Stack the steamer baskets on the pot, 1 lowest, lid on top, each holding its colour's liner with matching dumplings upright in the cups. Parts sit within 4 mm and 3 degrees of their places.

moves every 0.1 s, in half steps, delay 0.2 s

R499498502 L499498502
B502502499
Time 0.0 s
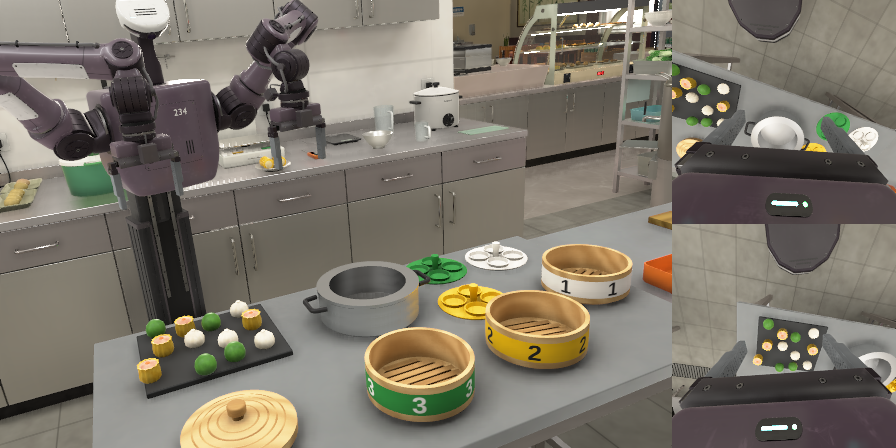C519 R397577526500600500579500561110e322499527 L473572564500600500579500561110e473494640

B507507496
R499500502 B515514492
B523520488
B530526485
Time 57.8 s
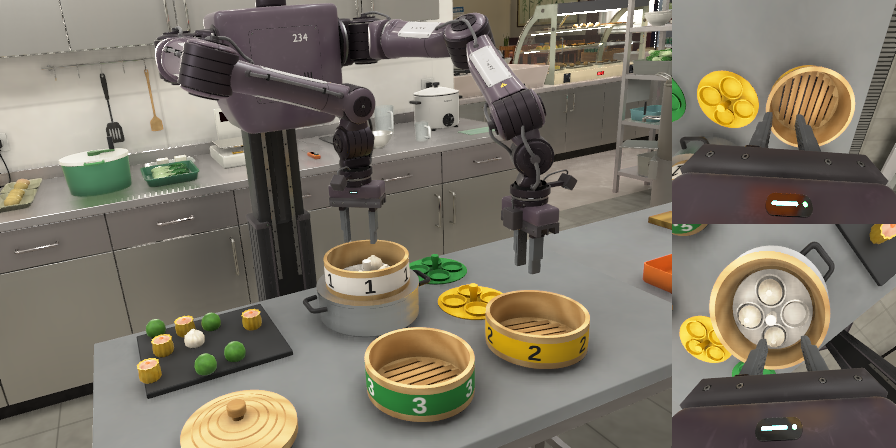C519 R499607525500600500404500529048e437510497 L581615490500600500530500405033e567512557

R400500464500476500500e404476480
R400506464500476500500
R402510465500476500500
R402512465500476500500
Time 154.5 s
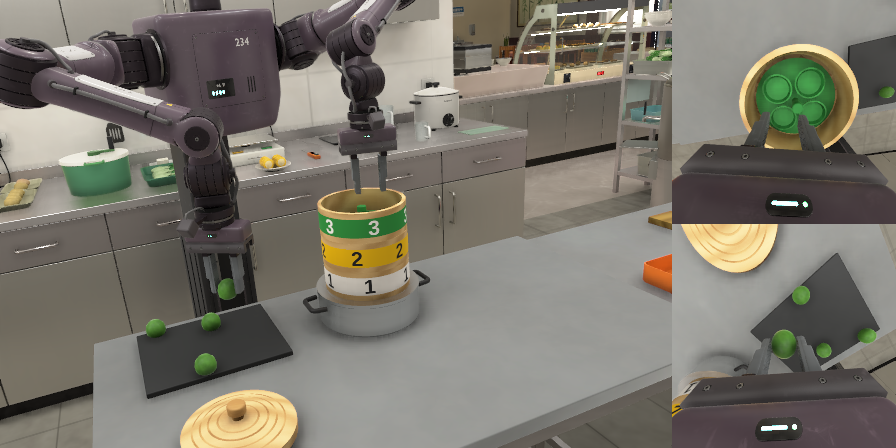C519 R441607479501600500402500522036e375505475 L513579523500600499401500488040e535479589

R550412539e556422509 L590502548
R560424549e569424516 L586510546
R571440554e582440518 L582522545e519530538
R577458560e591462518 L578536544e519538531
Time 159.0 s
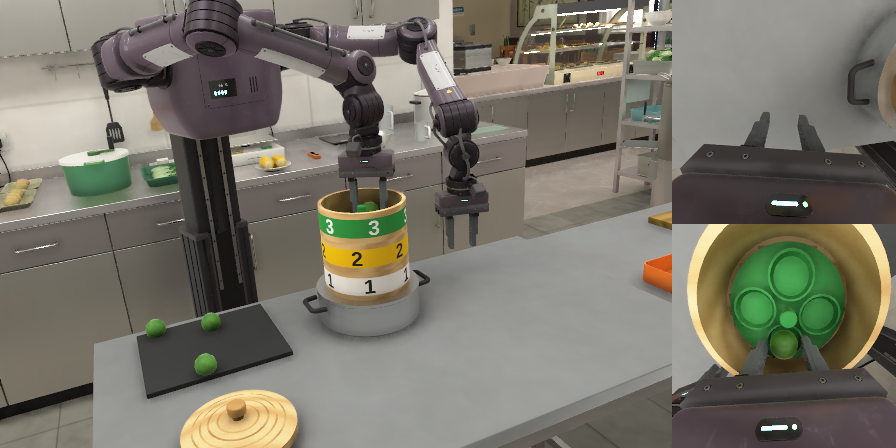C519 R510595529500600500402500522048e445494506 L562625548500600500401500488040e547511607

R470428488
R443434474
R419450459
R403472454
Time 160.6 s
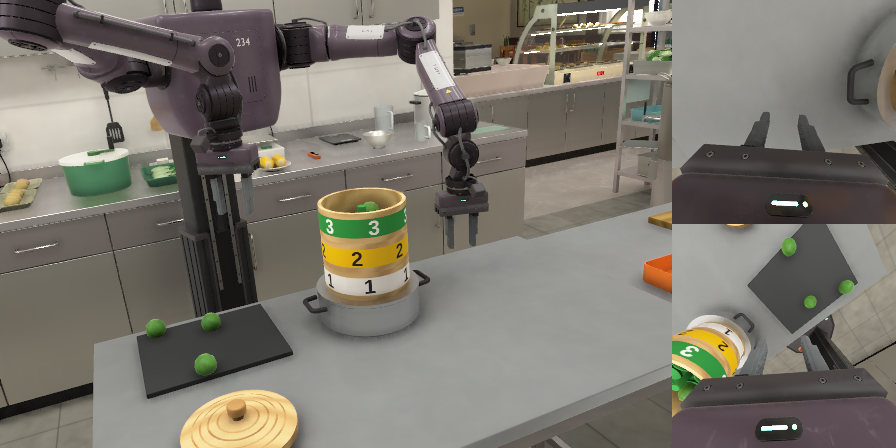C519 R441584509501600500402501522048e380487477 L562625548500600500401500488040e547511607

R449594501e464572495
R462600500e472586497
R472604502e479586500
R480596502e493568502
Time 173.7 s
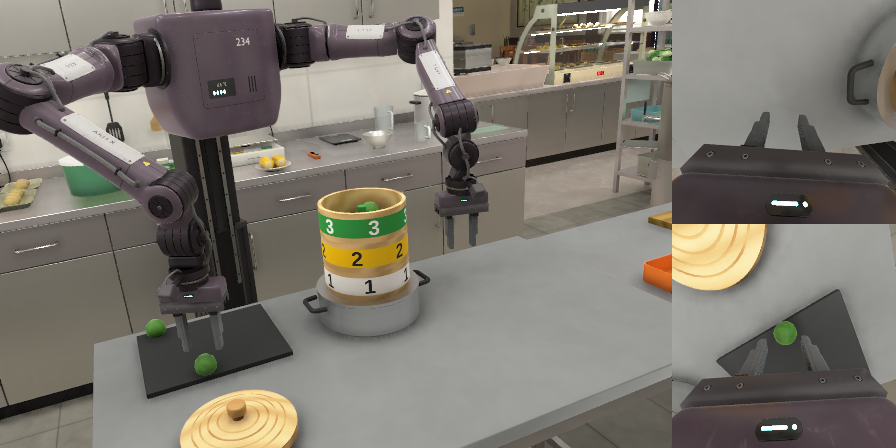C519 R428633469501600500400501504048e370516476 L562625548500600500401500488040e547510607

R497530501
R500528500
R499526502
R497522501
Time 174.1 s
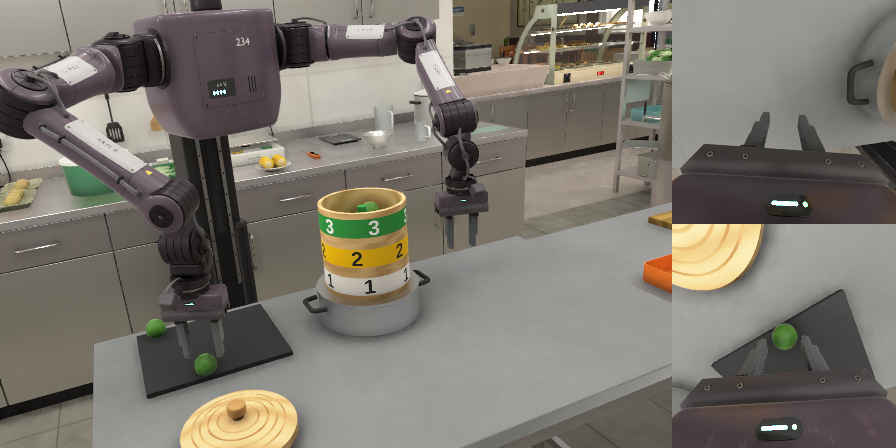C519 R427639469500600500400500504048e372519476 L562625548500600500401500488040e547510607

R497512501500498500500
R499502502
hold
R499498502500500500487
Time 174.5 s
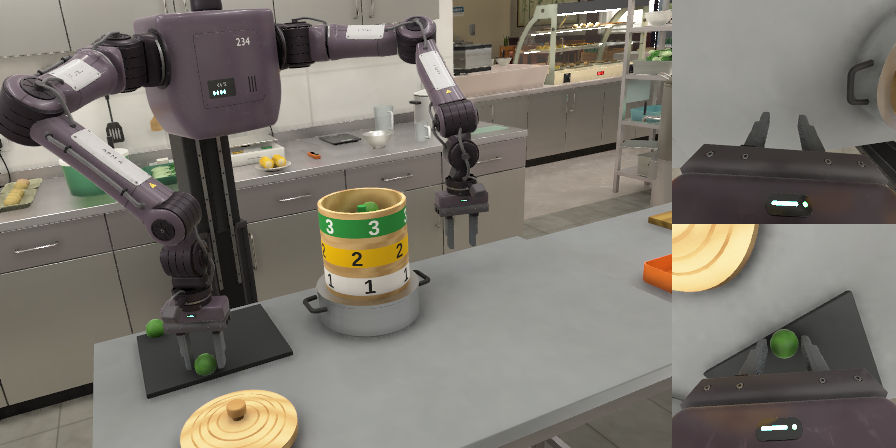C519 R428643469500600500400500504048e373521476 L562625548500600500401500488040e547510607

hold
hold
hold
hold
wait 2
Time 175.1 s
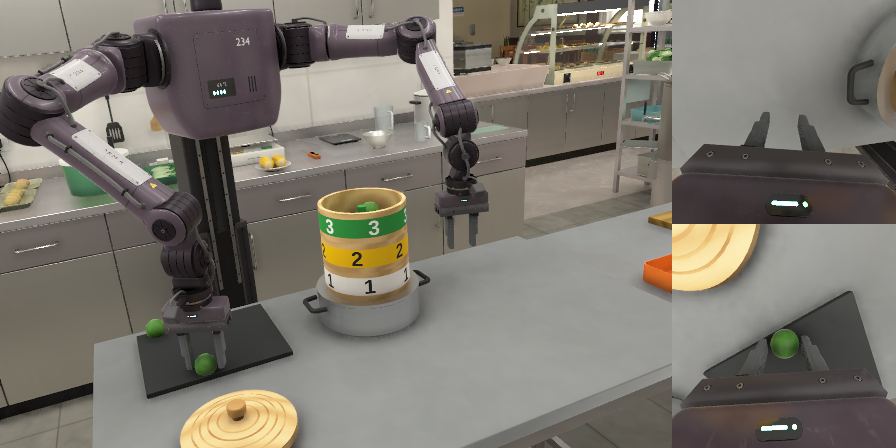C519 R428643469500600500400500504039e373521476 L562625548500600500401500488040e547510607

hold
R497496501
R497486501
R499472502
R501454503
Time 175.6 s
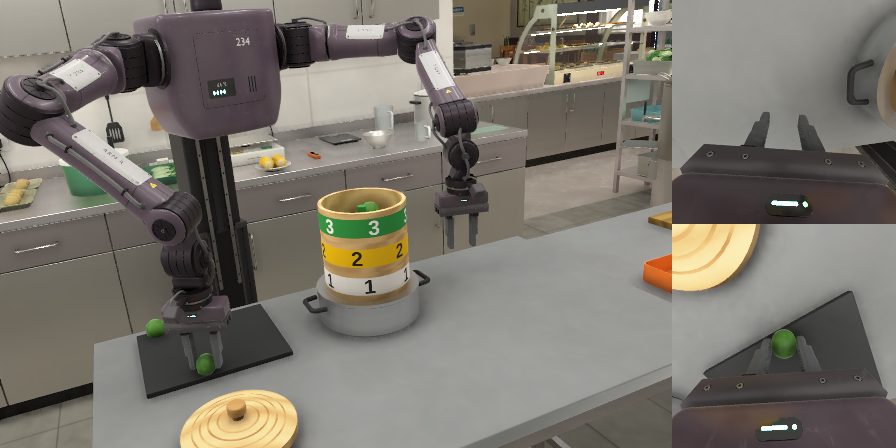C519 R428642469500600500400500504036e373521476 L562625548500600500401500488040e547510607

R501444504
R503450505500498500500e497472497
R503462505e503478497
R503476505e503490499
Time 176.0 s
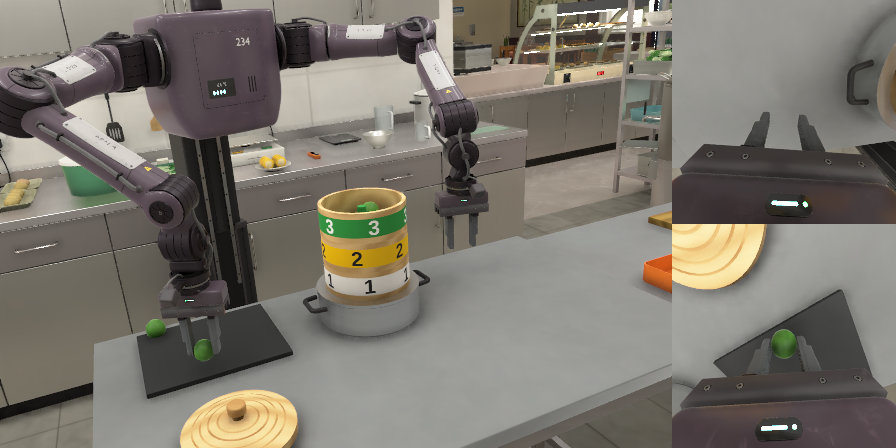C519 R428633469500600500400500503036e370517476 L562625548500600500401500488040e547510607

R501486504e504498499
hold
hold
hold
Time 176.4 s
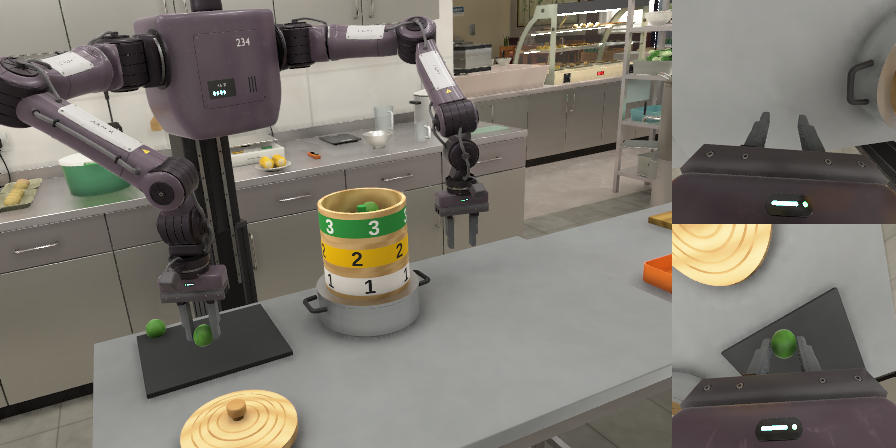C519 R429628470500600500400500503036e369513476 L562625548500600500401500488040e547511607

hold
R499480502500498500500
R503458505
R511440512500494500500
R521426519500490500500
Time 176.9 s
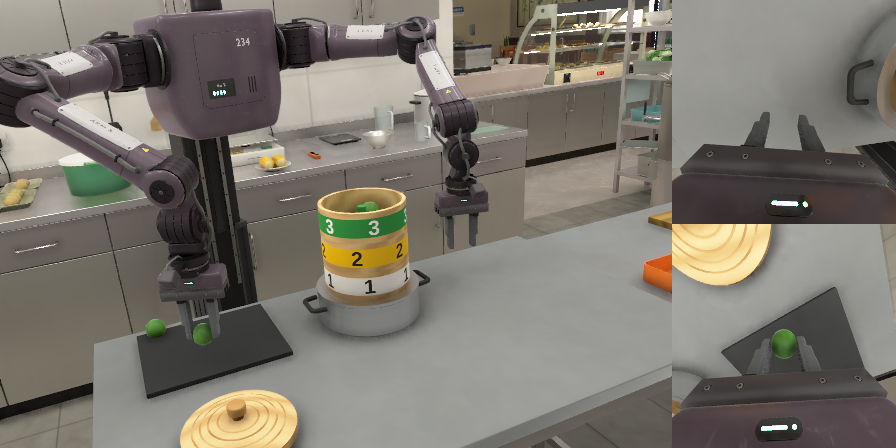C519 R429625470500600500400500502036e367512476 L562625548500600500401500488040e547511607

R535418530500484500500
R544418539499480502500
R554422547499476502500
R561428551500472500500e557464493
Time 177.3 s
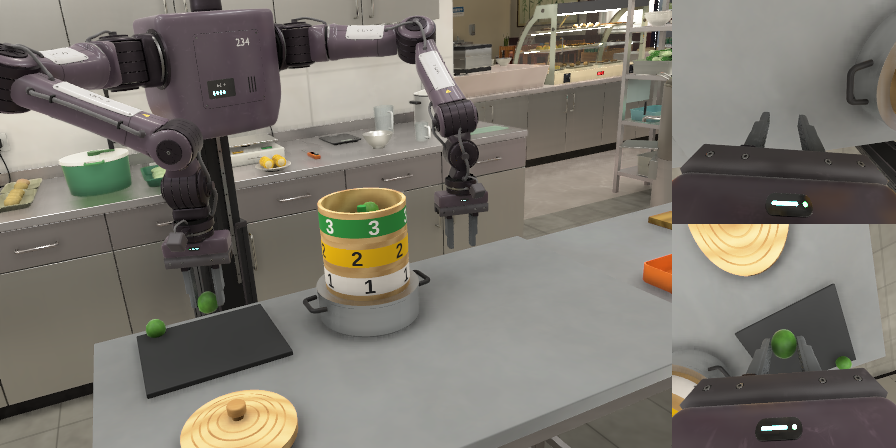C519 R434611474501600500400501494036e367507476 L562625548500600500401500488040e547511607

R564436556500470500500e568450497
R565440559500470500500e579448502
R569442560500470500500e584448508
R569446560500468500500e587444517
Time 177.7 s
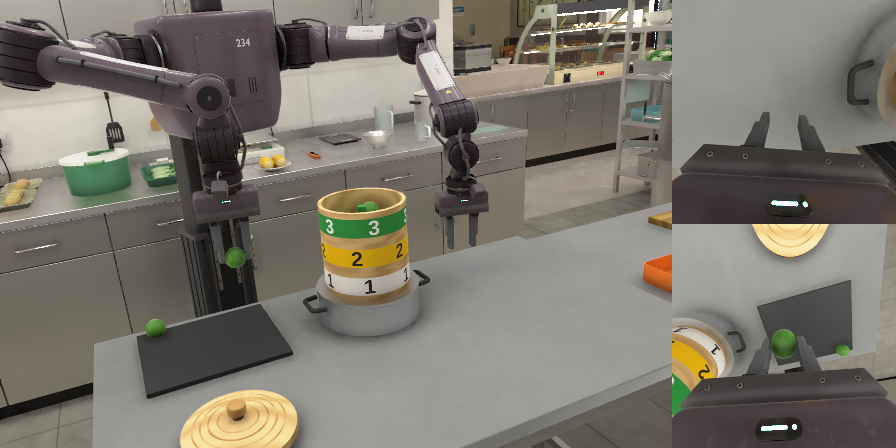C519 R447595485500600500404500474036e379499475 L562625548500600500401500488040e547511607

R570448558500468500500e583452522
R570446558500468500500e581452530
R569448560503468499500e576452537
R569452560503468499500e574462538
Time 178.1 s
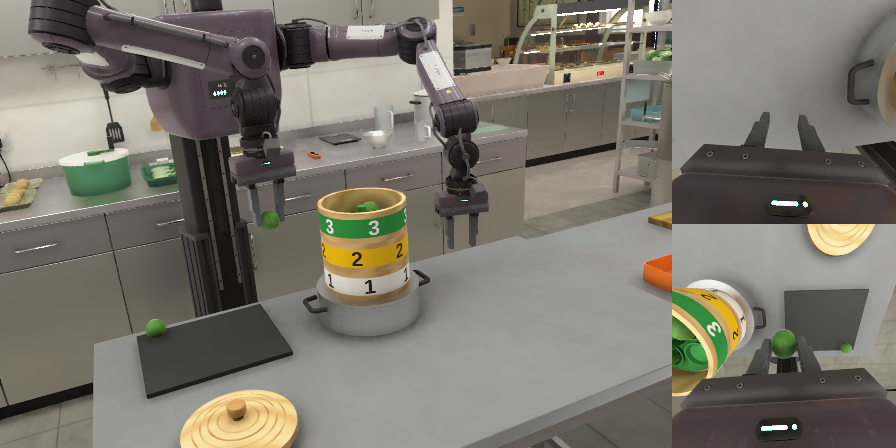C519 R465581499500600500414500449036e401484480 L562625548500600500401500488040e547511607

R571460560500468500500
R574474564500466500500
R570504562501466498500
R564534556501470498500
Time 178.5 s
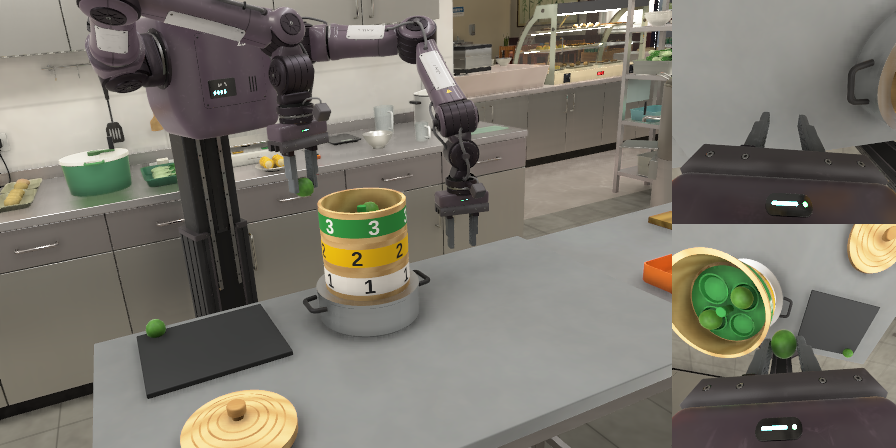C519 R482572513499600500430499429036e419477489 L562625548500600500401500488040e547510607

R543560537500480500500
R523572520501488498500
R508566509
R497554501
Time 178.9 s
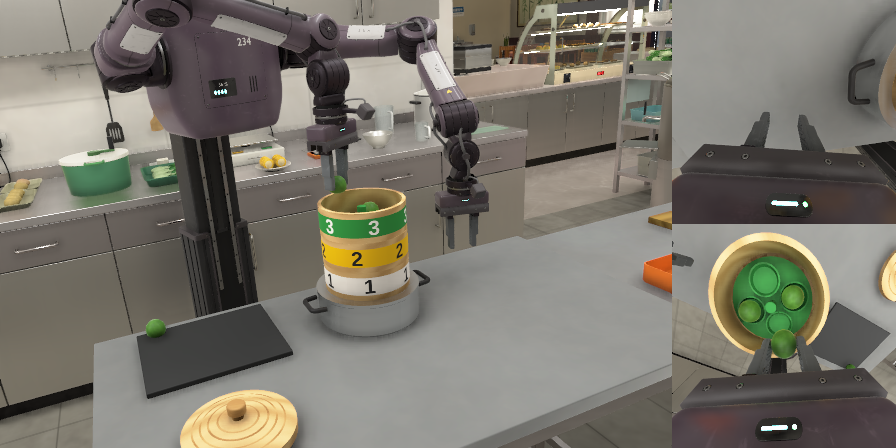C519 R495581523499600500445500416036e432484496 L562625548500600500401500488040e547510607

R496540501
R497528501
R497516501
R497508501500500500513
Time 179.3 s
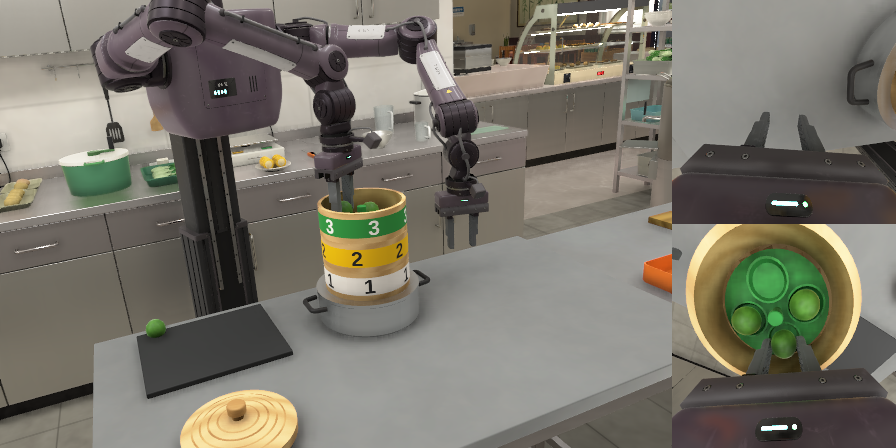C519 R496592524500600501446501416036e435490496 L562625548500600500401500488040e547510607

R496504501
hold
hold
hold
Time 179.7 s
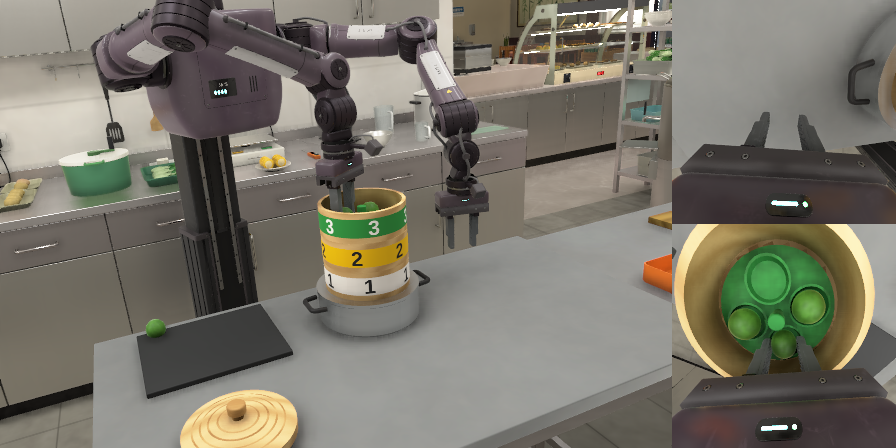C519 R496594524500600500447500416036e435491496 L562625548500600500401500488040e547510607

hold
hold
hold
hold
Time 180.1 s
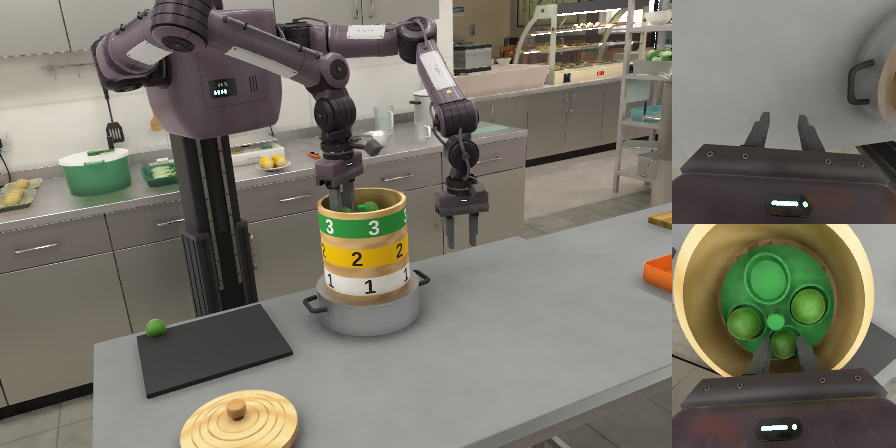C519 R496594524500600500446500416048e435491495 L562625548500600500401500488040e547510607

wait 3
R496498499
hold
hold
R496498501
hold
R496496501
R496480501
R496460501
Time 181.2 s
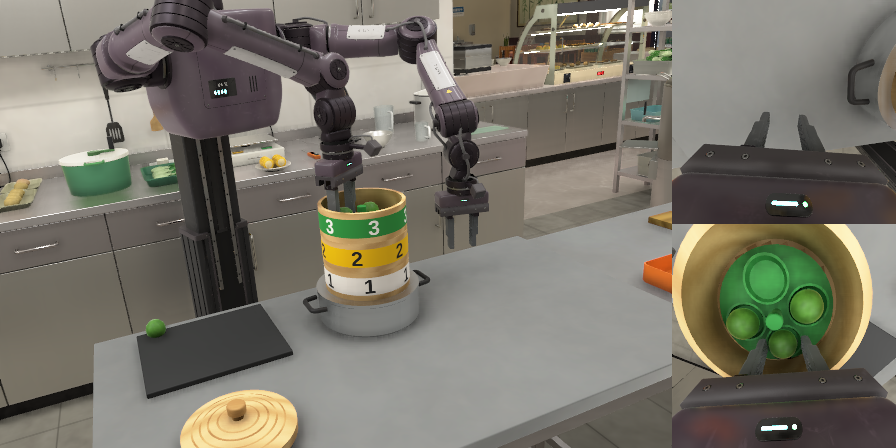C519 R496594524500600500446500416049e435491495 L562625548500600500401500488040e547510607

R492438499
R482422498
R454424494500498500500
R426438489
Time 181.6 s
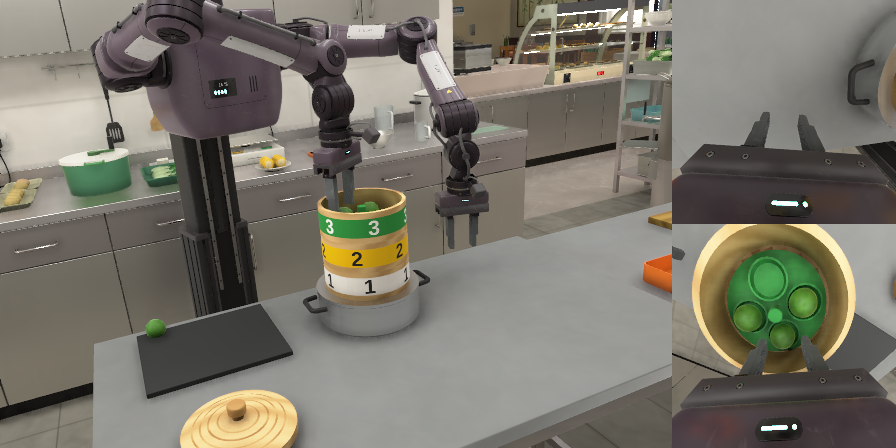C519 R495584523500600500446501416049e430484494 L562625548500600500401500488040e547510607

R406474485500498500500
R397508482
R397534482499498502500
R400546483499496502500
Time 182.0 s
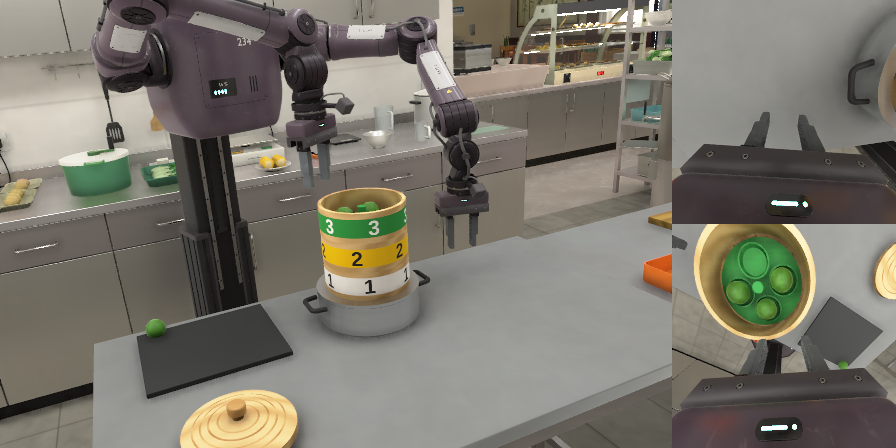C519 R481574521501600500448501415049e418479488 L562625548500600500401500488040e547510607

R404552486e436522471
R406552487500498500500e435522475
R404552484500498500500e433528479
R404554484500498500500
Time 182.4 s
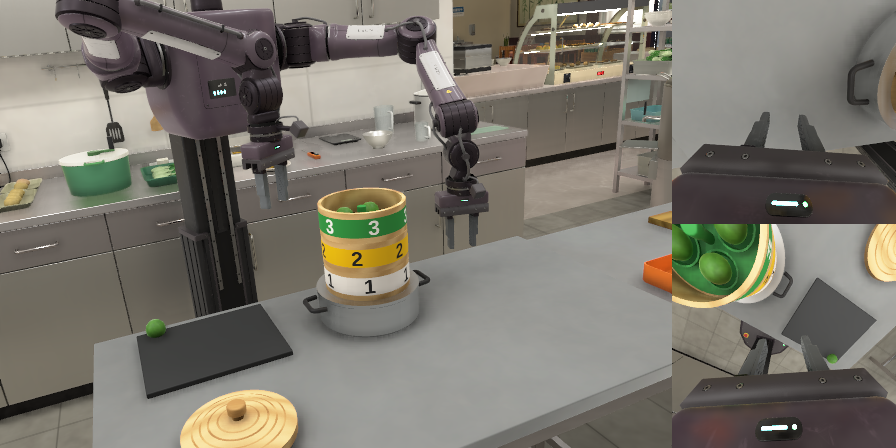C519 R459583518500600500449500414049e403483480 L562625548500600500401500488040e547511607

R404554486500498500500
R406552485500498500500e406560487
R406554485500498500500e389578494
R406554485500498500500e379576510
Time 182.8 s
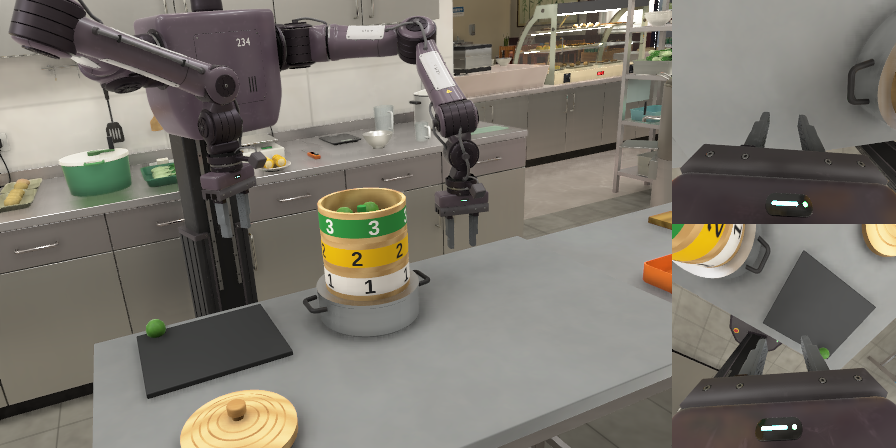C519 R438595514500600500451500413049e386490476 L562625548500600500401500488040e547511607

R406556485500496500500e374568527
R407558487e371566549
R410560486e382544559
R413562485497498501500e405526562
